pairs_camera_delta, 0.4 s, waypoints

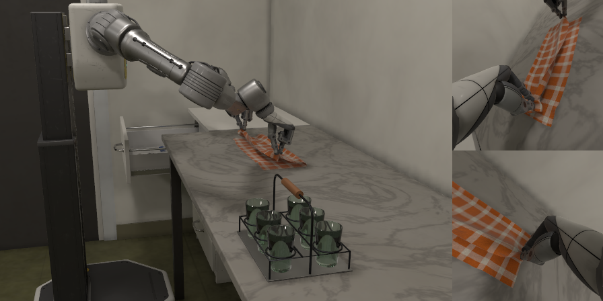R 185 0 1733, -2 97 26, 97 -5 25, 0, tips 17 41 135, 20 55 136, 7 49 68, -11 47 60. L 74 -99 2100, 11 95 28, -88 -4 48, 0, tips 17 -41 135, 22 -54 136, 7 -48 68, -11 -46 60. Base. Camera 1319, 0 -96 -26

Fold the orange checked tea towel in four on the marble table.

R: position x=-12 y=+16 z=+0 rotation rx=-0.6 ry=-0.4 rz=+1.5 thumb thumb_x=+2 thumb_y=+19 thumb_z=-7 index index_x=+1 index_y=-16 index_z=-7 middle middle_x=+0 middle_y=-1 middle_z=+0 ring ring_x=+0 ring_y=-1 ring_z=+0 | L: position x=-13 y=+17 z=+0 rotation rx=+0.3 ry=+0.7 rz=-0.6 thumb thumb_x=+2 thumb_y=-17 thumb_z=-6 index index_x=-1 index_y=+14 index_z=-6 middle middle_x=+0 middle_y=+0 middle_z=+0 ring ring_x=+0 ring_y=+1 ring_z=+1 | base forward=+0 left=+0 turn_left=+0.0
